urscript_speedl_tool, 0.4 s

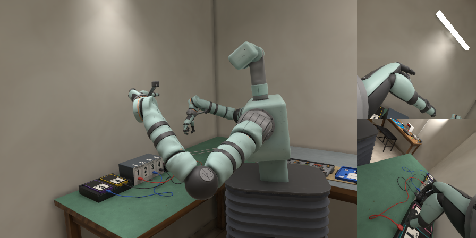R 47 364 1568, 4 100 -3, -65 0 -76, 18, tips 14 18 90, 14 60 92, 6 37 62. L -132 70 1051, 36 -5 93, 92 21 -34, 61, tips 13 11 103, 13 -89 104, 5 -37 63. Base. Camera 566, -1 17 99, 100 5 0

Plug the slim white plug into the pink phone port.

speedl(in_tool([0.000, 0.001, 0.000, 0.00, 0.00, 0.00]), a=5) # right
rq_move(197) # right
set_thumb([0.000, 0.000, 0.000]) # right
set_index([0.000, 0.000, 0.000]) # right
set_middle([0.000, 0.000, 0.000]) # right
speedl(in_tool([0.000, 0.000, -0.001, 0.00, 0.00, 0.00]), a=5) # left
rq_move(64) # left
set_thumb([0.000, 0.000, 0.000]) # left
set_index([0.000, 0.000, 0.000]) # left
set_middle([0.000, 0.000, 0.000]) # left
set_base([0.000, 0.000, -0.203])
